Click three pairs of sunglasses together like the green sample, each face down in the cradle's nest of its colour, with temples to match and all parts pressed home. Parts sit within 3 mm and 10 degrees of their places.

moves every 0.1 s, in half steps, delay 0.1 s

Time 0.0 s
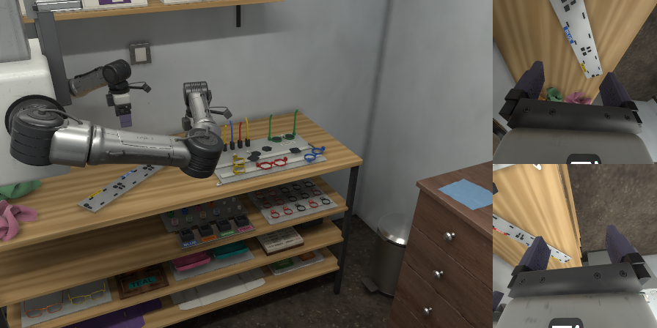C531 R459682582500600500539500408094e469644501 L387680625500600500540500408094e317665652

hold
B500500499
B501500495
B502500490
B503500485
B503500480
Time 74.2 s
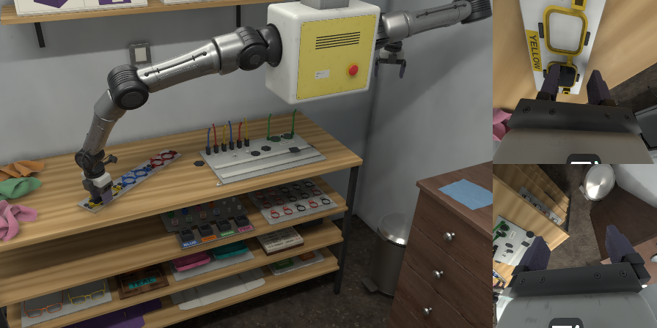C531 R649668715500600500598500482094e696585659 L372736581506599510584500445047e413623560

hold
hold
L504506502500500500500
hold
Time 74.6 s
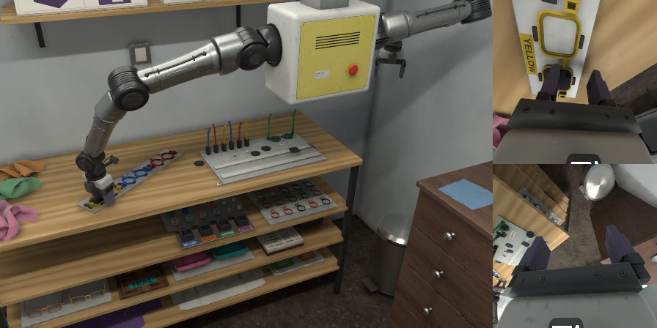C531 R649668715500600500598500482094e696585659 L373737581507599512584500445047e413623560

hold
L504510500
L504516500
L504522500
L504528500
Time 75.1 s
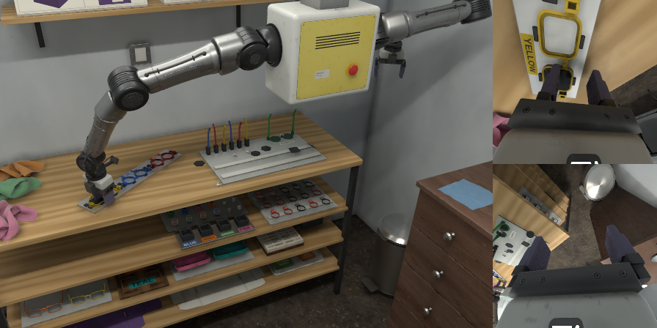C531 R649668715500600500598500482094e696585659 L373737581506599512584501446046e413623560

hold
L504524500
L504514500
L504504500
L504502500
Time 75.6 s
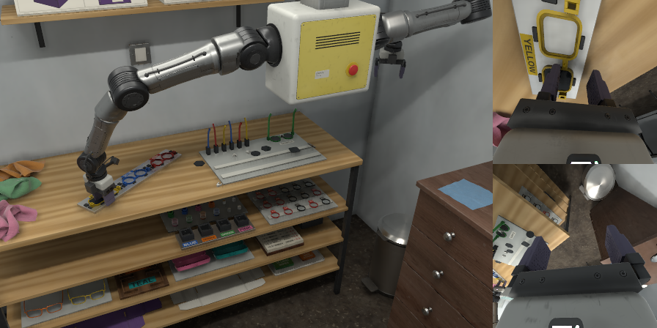C531 R649669715500600500598500482094e696585659 L373737581505599512584502446046e413623560

hold
hold
hold
L502496501499500497503
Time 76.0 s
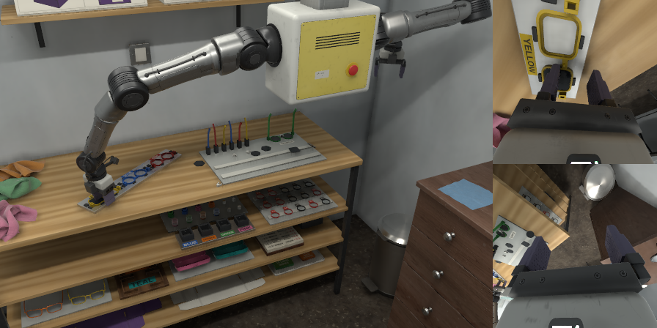C531 R649668715500600500598500482094e696585659 L373737581507599512584501446047e413623560

L504486502
L509472508500504500500
L518462519499508502500
L539464536499514502500
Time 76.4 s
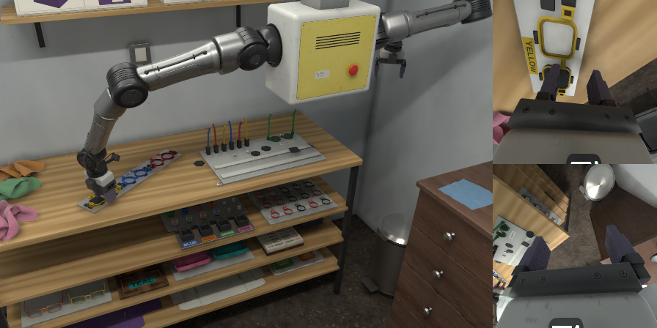C531 R649668715500600500598500482094e696585659 L374733582507599511583500444050e412620559

L557474555498518504500
L574486571500524504500
L583496580498528504500
L589500582498530504500
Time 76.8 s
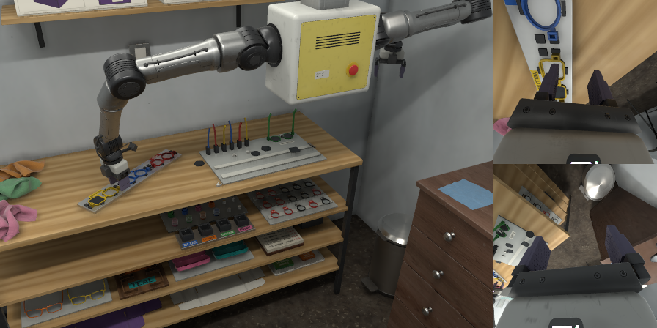C531 R649668715500600500598500482094e696585659 L387728594506599510574502432050e412613557

L588500584498530506500
L586500583498530506500
L588502584498530504500
L587502581498530504500
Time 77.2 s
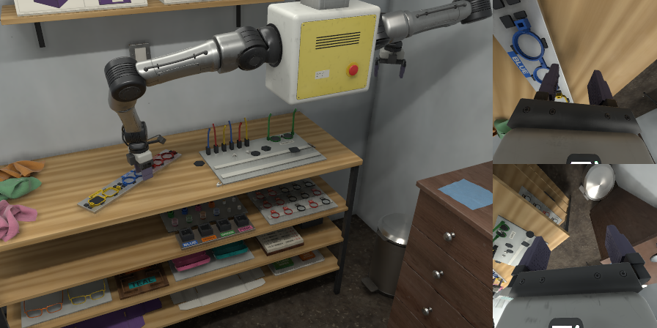C531 R649668715500600500598500482094e696585659 L406728612504600506557503418050e412616559

L586500583498530504500e495540541
L586500583496530505500e496546549
L586500583496530505500
L589502582497528503500
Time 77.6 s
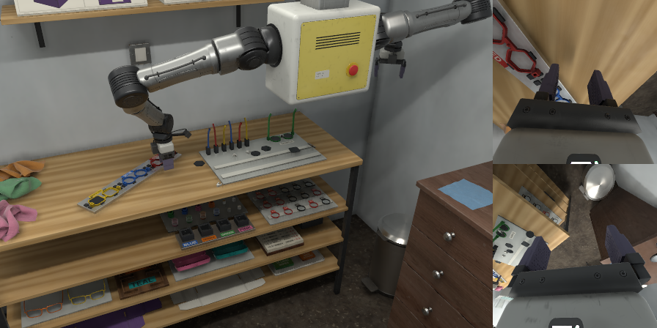C531 R649668715500600500598500482094e696585659 L424728630502600504538503407050e411625567

L587502581497528501500
L581504579497528503500
L574508571497526503500
L558518553499520502500
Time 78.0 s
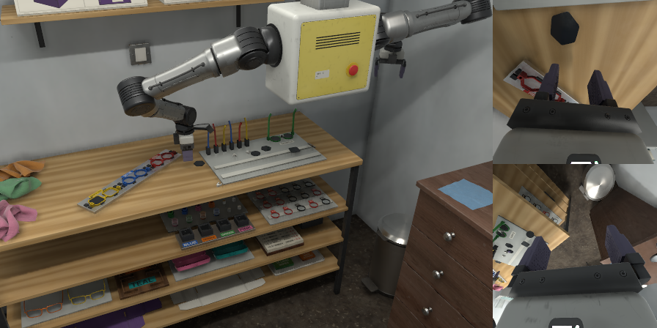C531 R649668715500600500598500482094e696585659 L441729646500600501518501402050e412638581

L540524535500514500500
L519524517
L506520507
L500512500
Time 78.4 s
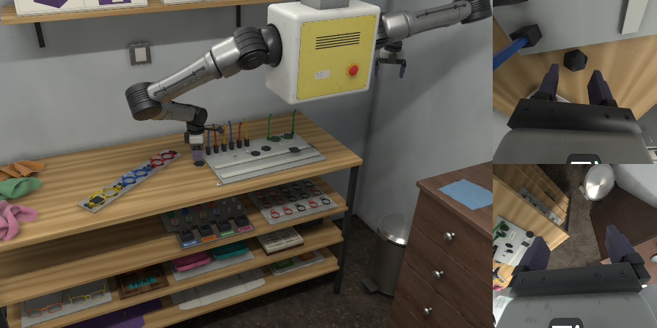C531 R649668715500600500598500482094e696585659 L449733653500600500509500400050e416646590

hold
hold
hold
hold
L500516500
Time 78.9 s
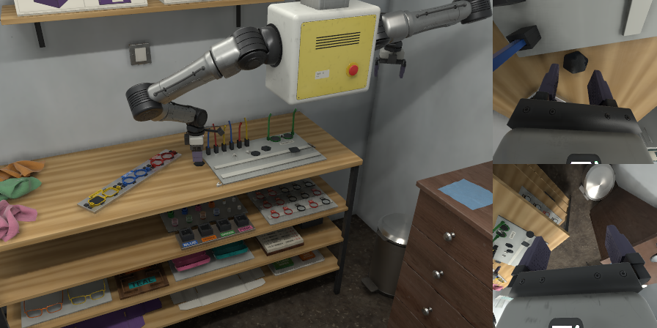C531 R649668715500600500598500482094e696585659 L449734653500600500510500400050e416647590

L500532500499502502500
L501538498
L501532498
L498518499
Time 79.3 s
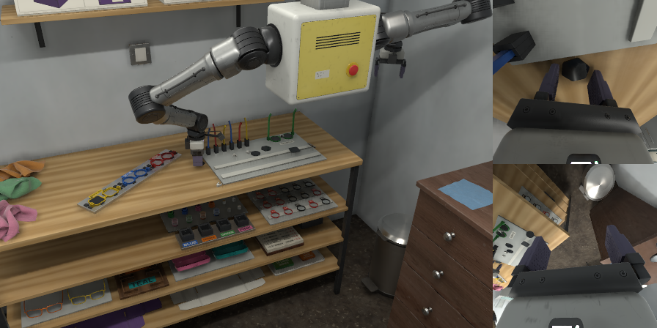C531 R649668715500600500598500482094e696585659 L449740653500600500509500400050e417649591

L499506502
hold
hold
L500500500500500500495
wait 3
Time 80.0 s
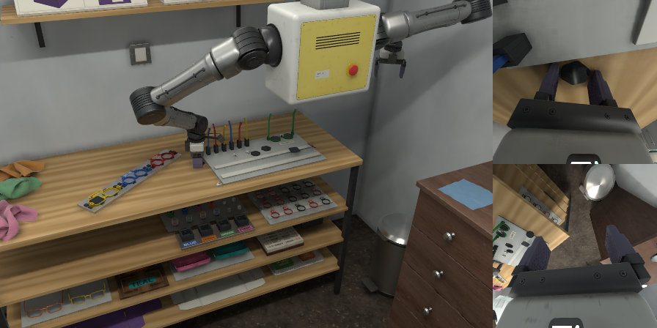C531 R649668715500600500598500482094e696585659 L449742653500600500509500400050e418650592

L500500500500500500495
hold
L500500500500500500495
hold
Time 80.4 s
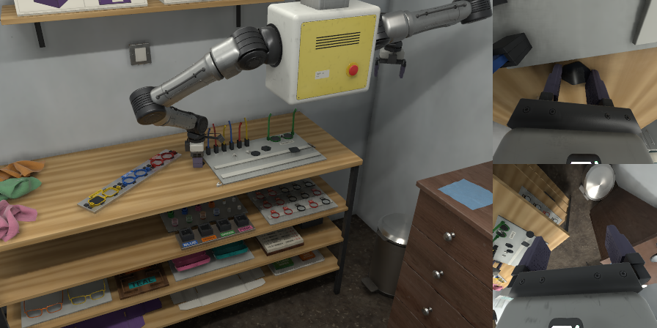C531 R649668715500600500598500482094e696585659 L449742653500600500509500400041e418650592

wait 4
L500494500
L500484500
L496466500500498500500
L491452500500494500500
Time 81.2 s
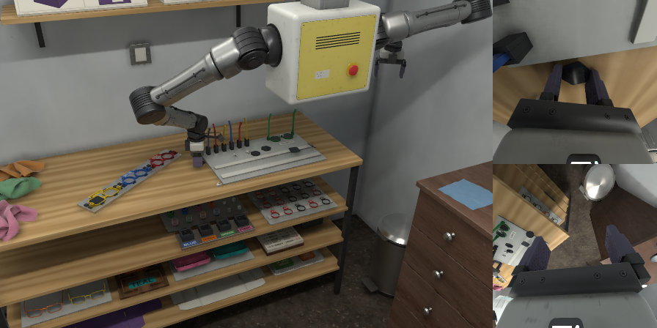C531 R649668715500600500598500482094e696585659 L449740653500600500509500400041e418650591

L473448497500484500500
L455454494500472500500
L431470492500456500500e482462475
L417484490500446500500
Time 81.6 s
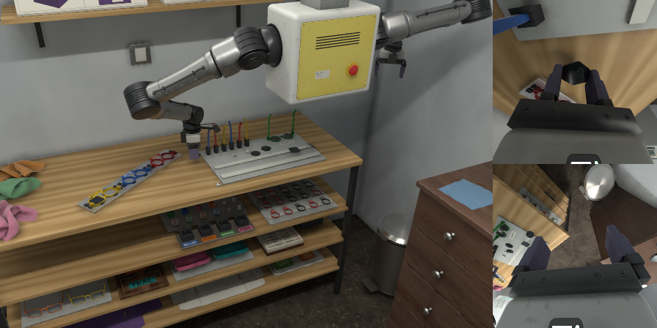C531 R649668715500600500598500482094e696585659 L443730652500600500520500402041e414643587

L408494491500442500500
L407498488500442500500
L413500489500444500500
L421502492500448500500
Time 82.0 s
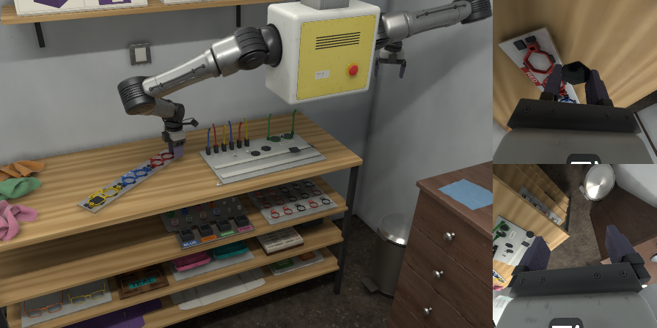C531 R649668715500600500598500482094e696585659 L425728650500600500557500418041e412638583

L433506493500458500500
L446512494500466500500
L463520495499476502500
L479524498500484500500
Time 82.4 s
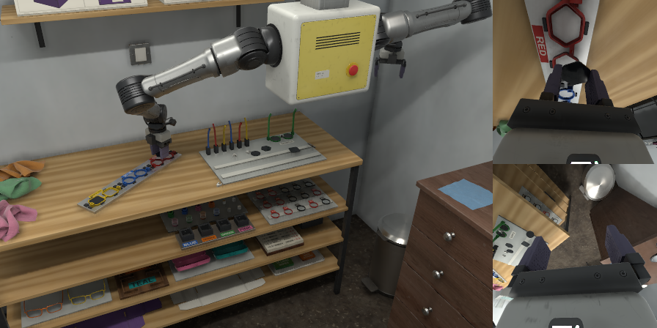C531 R649668715500600500598500482094e696585659 L410729648500600500581500441041e412637581

L491520500
L496514500
hold
hold
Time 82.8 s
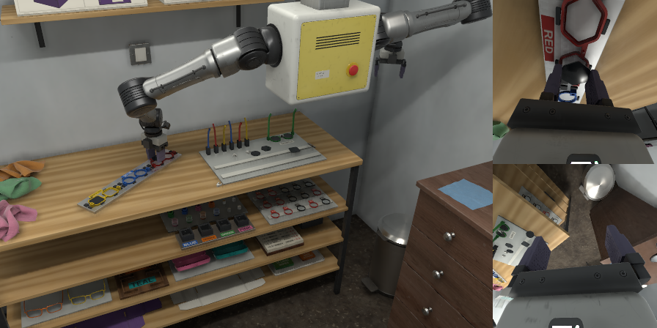C531 R649668715500600500598500482094e696585659 L407733648500600500585500447041e413639582

hold
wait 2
L498508499
L494514498
L496516498
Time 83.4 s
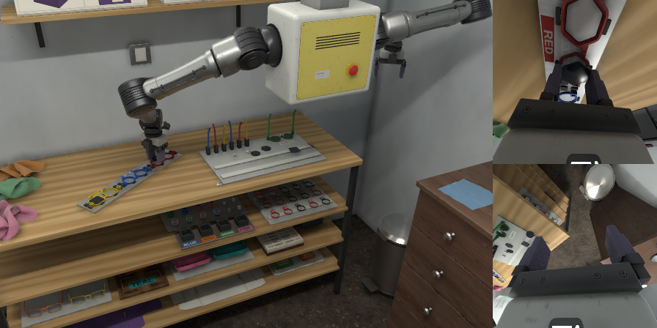C531 R649668715500600500598500482094e696585659 L407734648500600500585500447041e413639583

L498514499
hold
hold
L498500499
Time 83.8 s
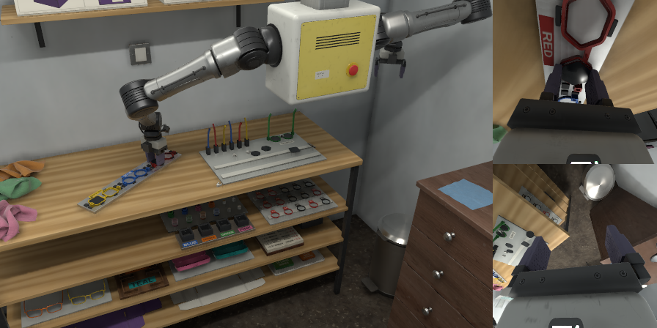C531 R649668715500600500598500482094e696585659 L407737648500600500584500447041e414641584

hold
L500500500500500500510
L500500500500500500506
hold
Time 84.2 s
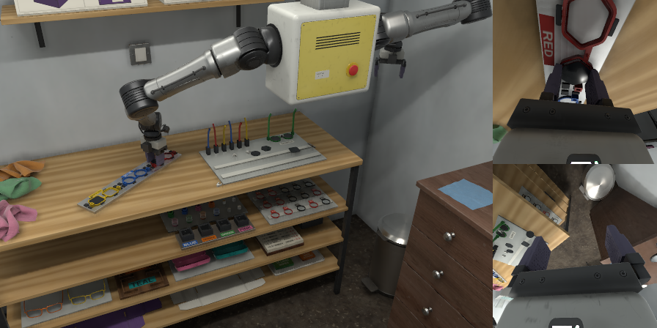C531 R649668715500600500598500482094e696585659 L406737648500600500584500446041e414641583

L500500500
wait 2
L502500501
L508494501504500500500
L519488502508500497500
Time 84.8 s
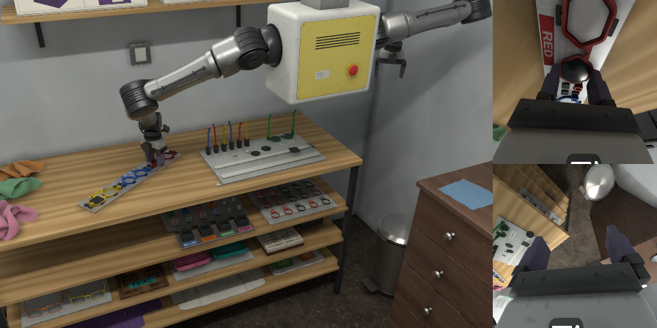C531 R649668715500600500598500482094e696585659 L406737648500600500584500447047e414641584

L534490502513500490500
L544496504516500487500
L535506504513500490500
L519512502508500497500
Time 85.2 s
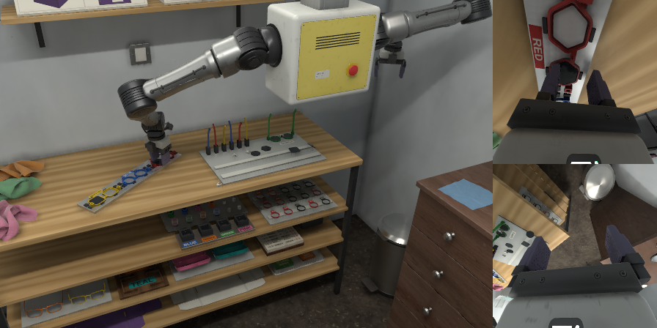C531 R649668715500600500598500482094e696585659 L413735649505599508584500446047e413640580

L506510502
L502504501501500498500
hold
hold
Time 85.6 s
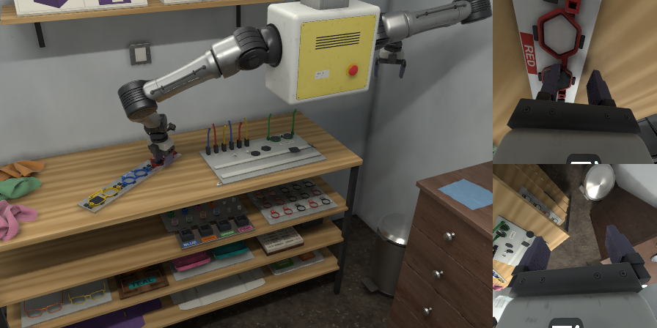C531 R649668715500600500598500482094e696585659 L415737649507599512585501447047e414640579

L501510498500500500500
L501516498
L503522499
L503526499
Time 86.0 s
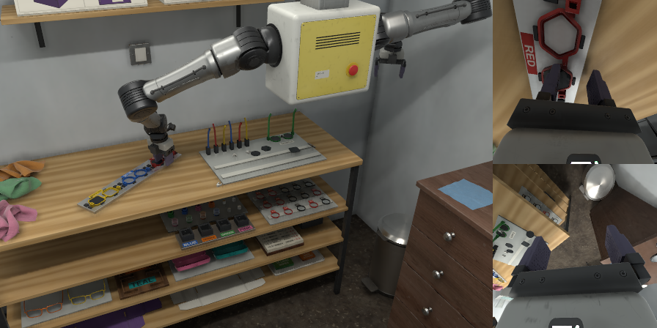C531 R649668715500600500598500482094e696585659 L415737649507599512585501447046e414640579

L503526499
L503524499
L503512499
L503502499
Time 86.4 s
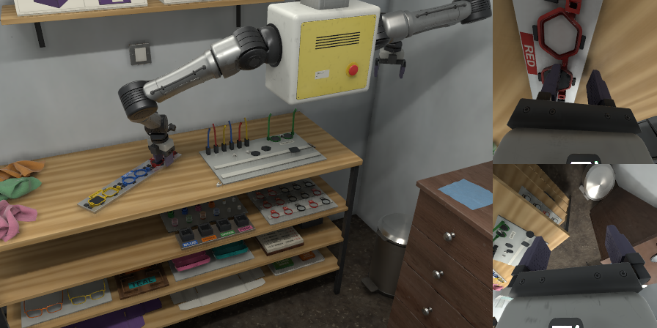C531 R649668715500600500598500482094e696585659 L415737649505599512585502447046e414641579

hold
L502502501
hold
hold
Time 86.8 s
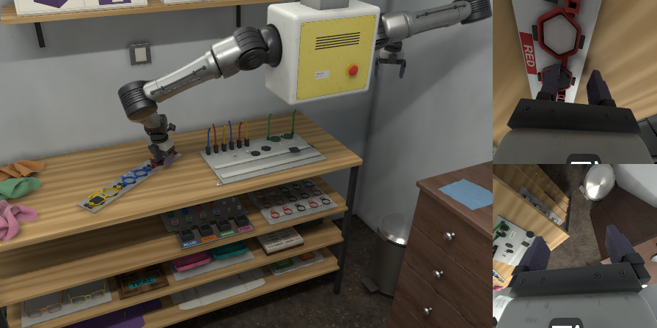C531 R649668715500600500598500482094e696585659 L415737649507599512585501447047e414640579

L500494500501500498503
L501486498
L506472487
L515464476
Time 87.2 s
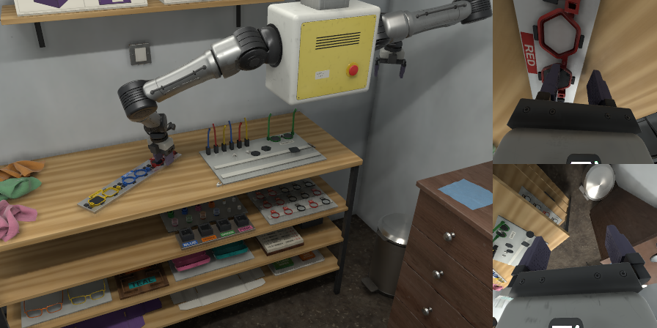C531 R649668715500600500598500482094e696585659 L415736649507599512585500447050e413639579

L539464469498498499500
L565474471497496501500
L593486486496492500500e500498496
L612496503496488500500e505520513
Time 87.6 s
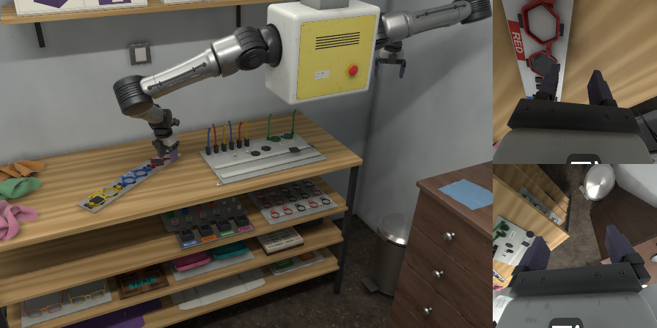C531 R649668715500600500598500482094e696585659 L423729643507599512585500448050e412634573

L621500517496486500500
L622502525496486500500
L621502526496486500500
L621500526496486500500
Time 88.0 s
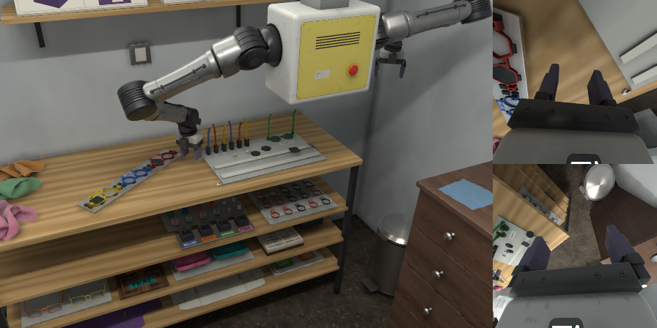C531 R649668715500600500598500482094e696585659 L447728646505599509590499456050e414641577

L621500526496486500500
L620502526495486502500
L621502526495486502500
L621500526496486500500e559572565
